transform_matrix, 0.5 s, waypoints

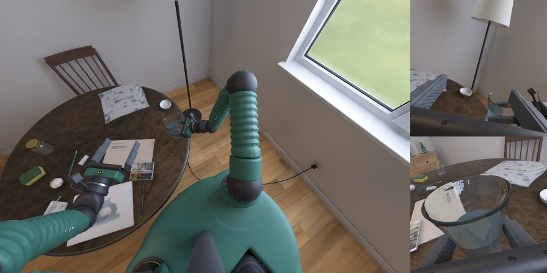R 552 -210 68, 75 52 -40, 57 -82 2, 72. L 485 25 285, 65 -75 -13, -76 -65 2, 110. Base. Head -43 61. Camera 82 -46 788, 36 -33 -87, -68 -73 0
right matrix: 0.322 0.574 0.753 0.552 0.246 -0.818 0.519 -0.210 0.914 0.018 -0.405 0.068; gripper: 0.072
left matrix: 0.098 -0.758 0.645 0.485 -0.081 -0.652 -0.753 0.025 0.992 0.021 -0.126 0.285; gripper: 0.110
base: 0.000 0.000 0.000
head: -0.746 1.060

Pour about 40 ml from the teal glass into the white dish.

right matrix: 0.388 0.339 0.857 0.654 0.201 -0.939 0.280 -0.291 0.900 0.064 -0.432 0.068; gripper: 0.066
left matrix: 0.097 -0.757 0.646 0.485 -0.080 -0.653 -0.753 0.025 0.992 0.021 -0.124 0.285
base: 0.000 -0.001 0.001
